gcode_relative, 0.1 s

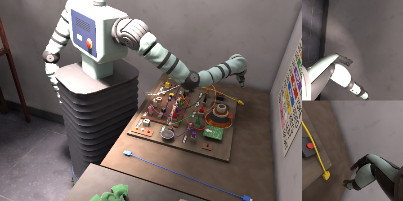R 580 -495 924, 24 -36 -90, 84 55 0, 20, tips 13 16 104, 13 62 105, 6 36 62. L 53 303 710, 94 1 34, -27 -61 74, 81, tips 13 10 103, 18 -89 104, 3 -90 105. Base. Camera -592 -1055 1613, 55 61 -56, 76 -65 4

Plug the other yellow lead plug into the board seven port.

T1 G91 G1 X1.7 Y-1.8 Z-15.7 A-0.3 B0.0 C-0.7 S20.0
